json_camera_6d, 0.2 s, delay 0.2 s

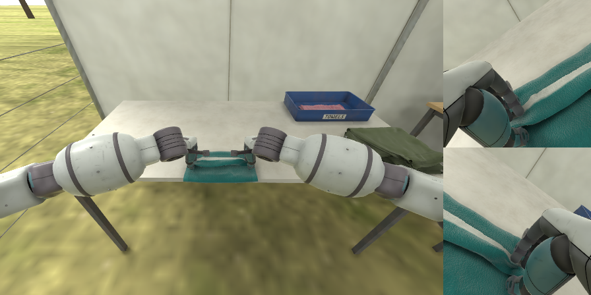R 117 59 749, 1 68 73, 1 -73 68, 23, tips 21 36 153, 30 80 154, 6 80 154. L -124 60 747, 0 69 73, 0 73 -69, 21, tips 21 -37 153, 30 -79 154, 6 -79 154. Base. Head 0 39. Camera 556, 0 -78 -63
{"right": {"position": [0.117, 0.059, 0.749], "rotation": [-1.000, 0.002, 0.010, 0.005, -0.731, 0.682], "gripper": 0.023, "thumb": [0.021, 0.036, 0.153], "index": [0.030, 0.080, 0.154], "middle": [0.006, 0.080, 0.154]}, "left": {"position": [-0.124, 0.060, 0.747], "rotation": [1.000, 0.003, 0.003, 0.000, 0.726, -0.687], "gripper": 0.021, "thumb": [0.021, -0.037, 0.153], "index": [0.030, -0.079, 0.154], "middle": [0.006, -0.079, 0.154]}, "base": [0.000, 0.000, 0.000], "head": [0.001, 0.681]}

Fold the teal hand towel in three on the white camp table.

{"right": {"position": [0.117, 0.063, 0.743], "rotation": [-1.000, 0.003, 0.011, 0.006, -0.623, 0.782], "gripper": 0.033, "thumb": [0.021, 0.030, 0.153], "index": [0.030, 0.086, 0.154], "middle": [0.006, 0.086, 0.154]}, "left": {"position": [-0.124, 0.064, 0.741], "rotation": [1.000, 0.003, 0.003, 0.001, 0.614, -0.789], "gripper": 0.030, "thumb": [0.021, -0.031, 0.153], "index": [0.030, -0.085, 0.154], "middle": [0.006, -0.085, 0.154]}, "base": [0.000, 0.000, 0.000], "head": [0.002, 0.681]}
